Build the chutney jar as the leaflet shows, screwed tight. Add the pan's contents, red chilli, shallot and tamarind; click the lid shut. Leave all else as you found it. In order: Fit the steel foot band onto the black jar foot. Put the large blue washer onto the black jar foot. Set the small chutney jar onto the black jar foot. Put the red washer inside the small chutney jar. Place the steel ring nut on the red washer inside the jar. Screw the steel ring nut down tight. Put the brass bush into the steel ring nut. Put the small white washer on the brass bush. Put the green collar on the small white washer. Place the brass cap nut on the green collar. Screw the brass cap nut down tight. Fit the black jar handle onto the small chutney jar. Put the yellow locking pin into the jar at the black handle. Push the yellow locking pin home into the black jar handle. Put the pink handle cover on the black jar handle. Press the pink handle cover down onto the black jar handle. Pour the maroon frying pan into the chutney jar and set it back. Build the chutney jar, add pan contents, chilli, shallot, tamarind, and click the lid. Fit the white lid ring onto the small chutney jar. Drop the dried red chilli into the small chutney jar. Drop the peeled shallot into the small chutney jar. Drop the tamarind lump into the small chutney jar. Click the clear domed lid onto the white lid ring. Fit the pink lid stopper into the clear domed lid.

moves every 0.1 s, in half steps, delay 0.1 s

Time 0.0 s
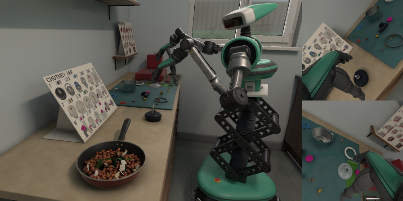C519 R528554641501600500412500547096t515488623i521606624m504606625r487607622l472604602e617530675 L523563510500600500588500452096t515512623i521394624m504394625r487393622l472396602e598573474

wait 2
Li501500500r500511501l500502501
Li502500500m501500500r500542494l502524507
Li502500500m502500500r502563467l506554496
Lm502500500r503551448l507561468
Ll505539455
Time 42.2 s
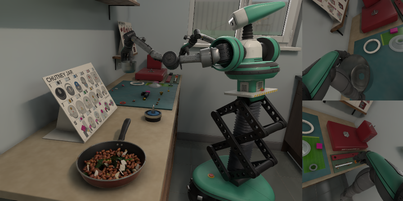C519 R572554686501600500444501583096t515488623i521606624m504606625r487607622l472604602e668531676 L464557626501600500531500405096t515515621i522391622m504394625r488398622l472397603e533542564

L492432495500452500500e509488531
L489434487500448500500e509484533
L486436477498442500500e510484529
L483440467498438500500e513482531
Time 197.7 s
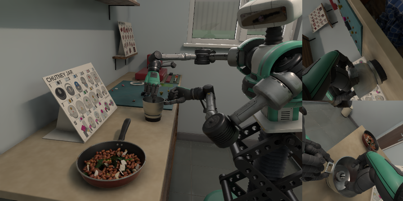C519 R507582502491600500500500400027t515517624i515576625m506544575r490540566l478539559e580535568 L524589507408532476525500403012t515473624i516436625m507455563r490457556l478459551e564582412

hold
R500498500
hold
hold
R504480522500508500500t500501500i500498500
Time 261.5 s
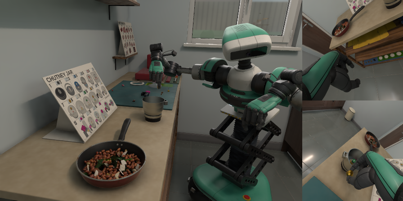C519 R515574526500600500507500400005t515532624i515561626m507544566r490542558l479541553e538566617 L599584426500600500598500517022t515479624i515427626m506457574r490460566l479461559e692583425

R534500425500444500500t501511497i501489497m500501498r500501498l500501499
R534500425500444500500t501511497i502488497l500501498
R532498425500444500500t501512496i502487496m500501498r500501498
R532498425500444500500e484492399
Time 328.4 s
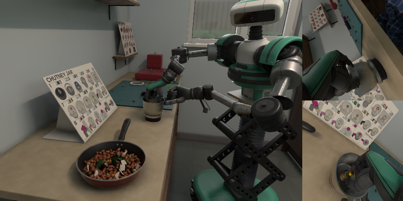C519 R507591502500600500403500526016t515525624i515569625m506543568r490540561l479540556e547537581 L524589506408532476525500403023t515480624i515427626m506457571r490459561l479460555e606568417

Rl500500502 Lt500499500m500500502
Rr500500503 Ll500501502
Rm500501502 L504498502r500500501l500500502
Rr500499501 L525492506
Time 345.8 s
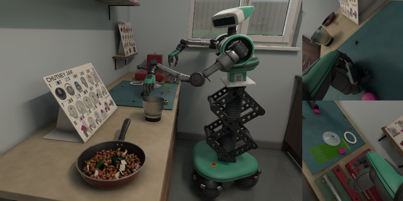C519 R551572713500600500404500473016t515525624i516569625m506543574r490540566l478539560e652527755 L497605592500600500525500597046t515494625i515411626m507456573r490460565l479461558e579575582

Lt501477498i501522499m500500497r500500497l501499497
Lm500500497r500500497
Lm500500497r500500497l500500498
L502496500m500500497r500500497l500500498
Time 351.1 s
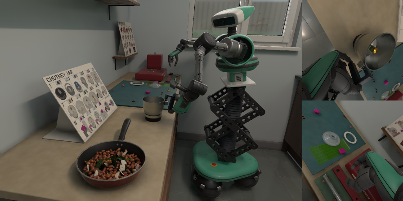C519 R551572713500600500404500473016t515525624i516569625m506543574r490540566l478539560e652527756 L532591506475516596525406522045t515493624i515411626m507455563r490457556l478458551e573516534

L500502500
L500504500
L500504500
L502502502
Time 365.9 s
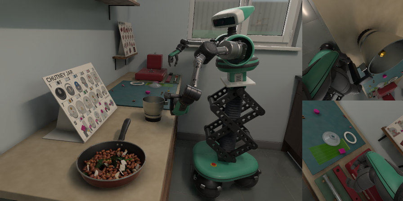C519 R551572713500600500404500473016t515525624i516569625m506543574r490540566l478539560e652527756 L532592507479504598505400505045t514493624i515411626m507455563r490457556l478458551e575527530

L500508500
L500508500
L500506500
L502506500
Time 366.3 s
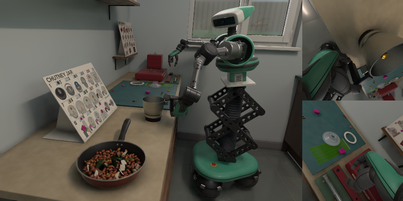C519 R551572713500600500404500473016t515525624i516569625m506543574r490540566l478539560e652527755 L532594507479504598504400505045t514493624i515411626m507455563r490457556l478458551e575528529

L502504500
L500504500
hold
Lt503477498
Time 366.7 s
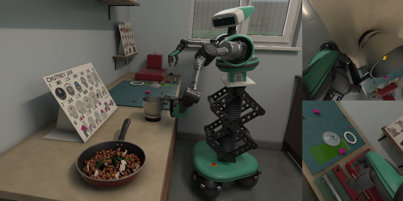C519 R551572713500600500404500473016t515525624i516569625m506543574r490540566l478539560e652527755 L532595507479504598504400505045t513494624i515412626m507455563r490457556l478458551e575529529

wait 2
Lt501488500i501510500
Lt499500500i500499500
Lt500501500
Lt500501500i500498500
Lt500501500i500498500
Lt500501500i500497500
Lt500508500i500493500m500501504r500502504l501502502
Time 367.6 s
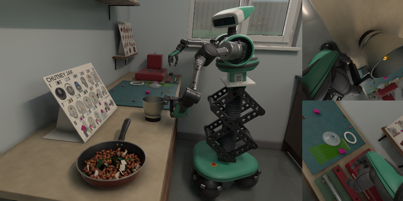C519 R551572713500600500404500473016t515525624i516569625m506543574r490540566l478539560e652527756 L532595507479504598504400505050t514497624i515409626m507455563r490457556l478458551e575529529

Lt501509500i500495500m500501506r500501503l500501503
Lt501506500i500497500m500500506r500502507l501502505
Lt501501500m500500506r500500504l500501504
Lm500501505r500500504
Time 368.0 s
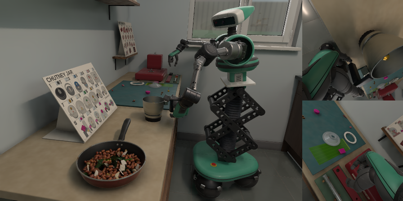C519 R551572713500600500404500473016t515525624i516569625m506543574r490540566l478539560e652527756 L532595507479504598504400505061t515506624i515403626m507456569r490459561l479460555e575529529

Lt500499500i500499499m500501504r500500502l500500502
Lr500500502
Ll500500502
Lr500500502
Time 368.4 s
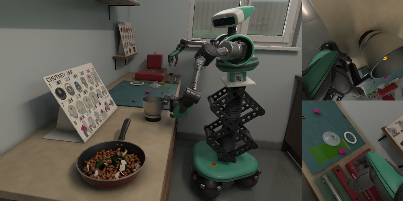C519 R551572713500600500404500473016t515525624i516569625m506543574r490540566l478539560e652527756 L532595507479504598504400505060t515504624i515402625m507457574r490459564l478460558e575529529

Lr500501501
L503500488r500501501l501500501
L507500467
L510492455498502502500
L511480457497508506500
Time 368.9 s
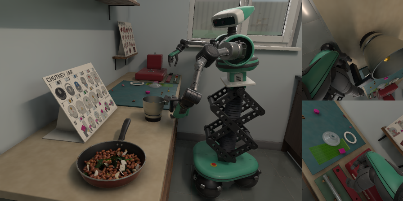C519 R551573713500600500404500473016t515525624i516569625m506543574r490540566l478539560e652527756 L533595504479504598504400505060t515504624i515402625m507457574r490460566l479461559e577532526

L506462469491516515500
L499444486484528525500
L494430498479538534500e487444511
L494428504477542534500
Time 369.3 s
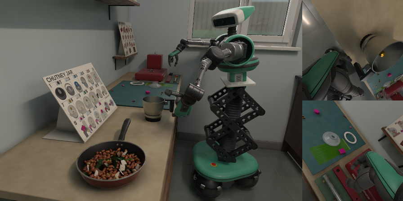C519 R551572713500600500404500473016t515525624i516569625m506543574r490540566l478539560e652527755 L534588497490510599516402511060t515504624i515402625m507457574r490460566l479460560e581531522

L495430510475542534500
L496432522477542534500
L497440538477542536500
L498454552477542536500
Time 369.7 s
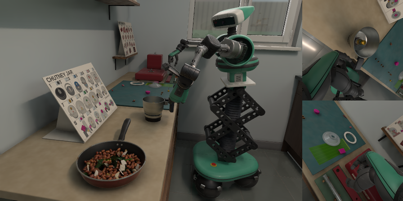C519 R551572713500600500404500473016t515525624i516569625m506543574r490540566l478539560e651527756 L534574499516528595544412519060t515504624i515402625m507457574r490460566l479460560e576517529

L501470562477542534500e475428582
L502482568477542534500
L500490570477542534500
L500492570475542534500
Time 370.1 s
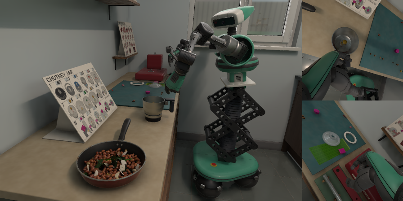C519 R551572713500600500404500473016t515525624i516569625m506543574r490540566l478539560e651527756 L535568511532550580571431515060t515504624i515402625m507457574r490460566l479460560e570502546

L502494570475542534500
L502494572477542534500e509454586
L502494572477542534500e517454583
L502494572477542534500e523458582
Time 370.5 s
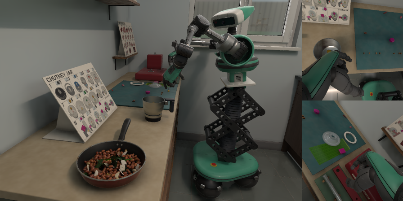C519 R551572713500600500404500473016t515525624i516569625m506543574r490540566l478539560e651527755 L535568526537572559588453502060t515504624i515402625m507457574r490460566l479460560e570492566

L504496572477542536500e534452573
L506496572477540536500e552436552
L506494570475540534500e571422530
L506496570475542534500e579424514
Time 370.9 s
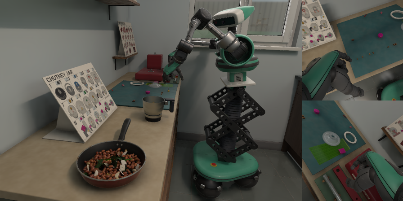C519 R551573713500600500404500473016t515525624i516569625m506543574r490540566l478539560e651527755 L535568540529589534595476480060t515504624i515402625m507457574r490460566l479460560e577480581

L506496570477540534500e580432501
L506496568479538532500e578440492
L505498556482532528500e563456485
L503498538488522519500e543472484
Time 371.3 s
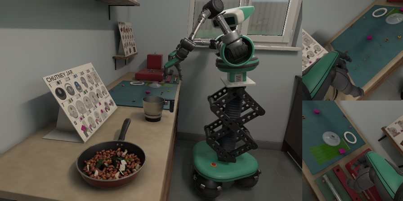C519 R551572713500600500404500473016t515525624i516569625m506543574r490540566l478539560e651527755 L536568555513599510589493455060t515504624i515402625m507457574r490460566l479460560e594466582

L502500524491516513500e529482486
L502500520493512511500e523486486
L501500516495508508500e517490489
L501498508498504504500e509494493
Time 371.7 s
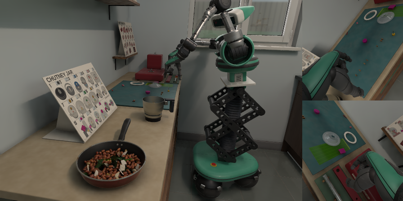C519 R551572713500600500404500473016t515525624i516569625m506543574r490540566l478539560e651527756 L536568561502600501583499444060t515504624i515402625m507457574r490460566l479460560e601461579

hold
hold
hold
hold
hold
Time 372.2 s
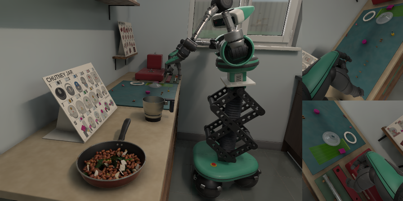C519 R551573713500600500404500473016t515525624i516569625m506543574r490540566l478539560e651527756 L536568562500600500582500442060t515504624i515402625m507457574r490460566l479460560e603460578

B501506500
B503517500
B505529500
B506539500
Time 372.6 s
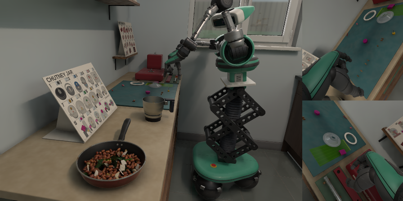C519 R550573710500600499404500473016t515525624i516569625m506543574r490540566l478539560e651527753 L535567559500600499582500442060t515504624i515402625m507457574r490460566l479460560e601460575

B508548499
B510556499
L500500500 B510562500
B510565500
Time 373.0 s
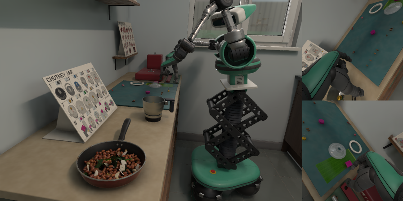C519 R543573688500600500404500473016t515525624i516569625m506543574r490540566l478539560e644527734 L528568537500600500582500442060t515504624i515402625m507457574r490460566l479460560e595460557

B511566499
B511565499
B510561500
B510555500
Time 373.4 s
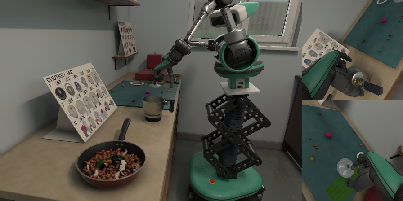C519 R534572661500600500404500473016t515525624i516569625m506543574r490540566l478539560e635527707 L518568511500600500581500442060t515504624i515402625m507457574r490460566l479460560e586460530

B508547499
B506538499
B504527500
B503515500
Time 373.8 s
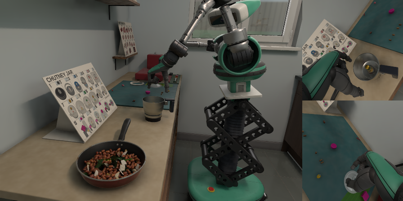C519 R527572643500600500404500473016t515525624i516569625m506543574r490540566l478539560e629527688 L512568493500600500581500442060t515504624i515402625m507457574r490460566l479460560e579460511

hold
hold
hold
hold
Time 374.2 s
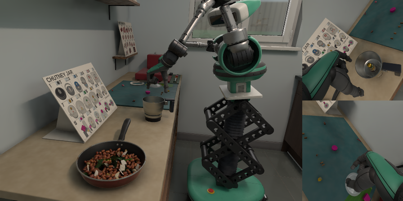C519 R527573642500600500404500473016t515525624i516569625m506543574r490540566l478539560e627527684 L511568492500600500581500442060t515504624i515402625m507457574r490460566l479460560e577460507

hold
hold
hold
hold
